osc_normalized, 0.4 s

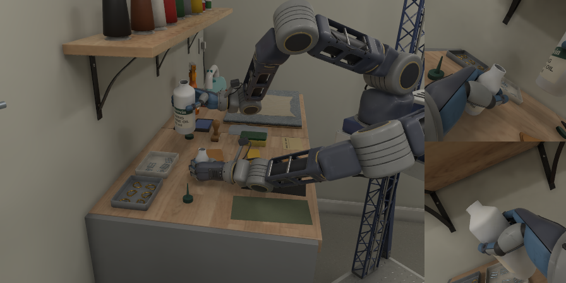R 692 -489 206, 98 15 -16, 18 -95 25, 51, tips 14 8 104, 17 72 105, 3 72 105, -11 72 102. L 703 -397 55, -12 -98 -13, -99 12 2, 0, tips 14 -23 105, 17 -31 91, 4 -32 89, -9 -38 97. Camera 1215 434 542, -52 -76 -40, -83 56 0

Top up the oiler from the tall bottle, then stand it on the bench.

[-0.040, -0.113, -0.005, 0.351, -0.158, -0.073, 0.10, 0.000, 0.000, 0.000, 0.000, 0.000, 0.000, 0.000, 0.000, 0.000, 0.000, 0.000, 0.000, -0.004, -0.005, -0.060, 0.000, 0.000, 0.000, 1.00, 0.000, 0.000, 0.000, 0.000, 0.000, 0.000, 0.000, 0.000, 0.000, 0.000, 0.000, 0.000]
